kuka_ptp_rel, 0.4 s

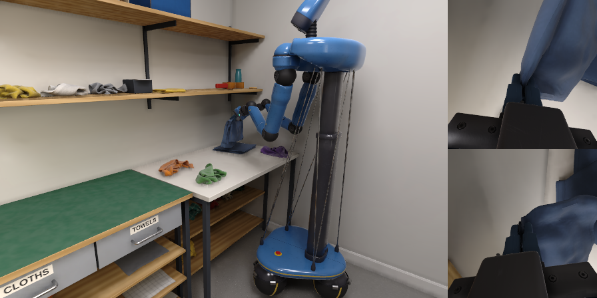R joints 14 9 116 17 -67 69, 636 -292 1086, 87 7 -49, -48 -11 -87, 7. L joints -36 15 107 -20 -66 -46, 607 -83 1088, 84 -23 -50, -55 -28 -79, 8. Torso joints 735. Base. Camera -503 1609 1383, 56 -79 -25, -82 -58 1

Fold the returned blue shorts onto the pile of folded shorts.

R: PTP_REL {A1 2.51, A2 5.55, A3 -9.56, A4 2.66, A5 5.89, A6 -3.20}
R: GRIP(4.5)
L: PTP_REL {A1 -1.40, A2 8.00, A3 -13.58, A4 -6.12, A5 5.30, A6 2.76}
L: GRIP(4.1)
